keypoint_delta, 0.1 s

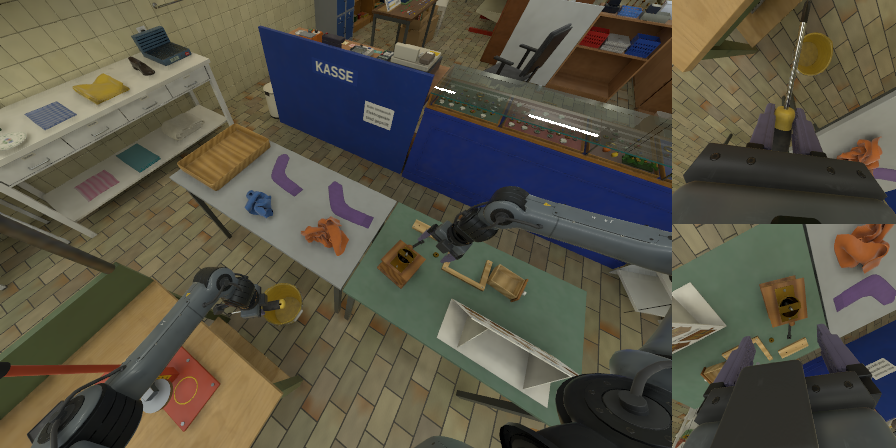R 326 679 326, -14 98 16, -68 -21 70, 90. L -268 830 165, 0 100 0, -16 -1 99, 27. Base. Camera 1056, 0 85 53, 100 0 0

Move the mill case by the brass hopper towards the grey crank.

R500500500500500500501500500 L500499500505501474496501527 B500500464
